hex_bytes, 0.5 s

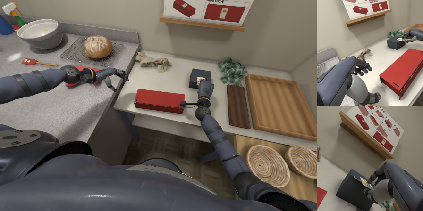R 252 556 475, 19 62 76, 15 -79 60, 5, tips 15 32 124, 15 61 126, 6 43 75, -10 40 66, -21 39 59. L -194 490 416, 48 88 -5, -51 23 -83, 63, tips 15 -8 124, 21 -85 125, 4 -86 125, -13 -86 122, -28 -89 109. Base. Camera 635, 0 86 51, 100 0 0

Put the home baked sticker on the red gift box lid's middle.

800800800800800800FFF80385C80181879780380080080080080080080080080080080080080080080058C800800800800800800800800800800800800800800800800800800
